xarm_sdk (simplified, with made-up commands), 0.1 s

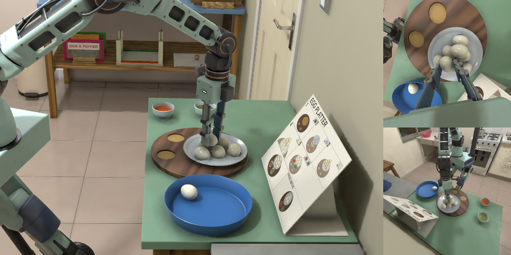R 505 338 90, -2 1 -100, 47 88 0, 36. Camera 764 -946 819, -21 85 -48, 96 26 5
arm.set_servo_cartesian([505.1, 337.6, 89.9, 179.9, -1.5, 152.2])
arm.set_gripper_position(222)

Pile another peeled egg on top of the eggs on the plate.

arm.set_servo_cartesian([504.8, 338.6, 79.9, 179.8, -1.5, 152.2])
arm.set_gripper_position(216)
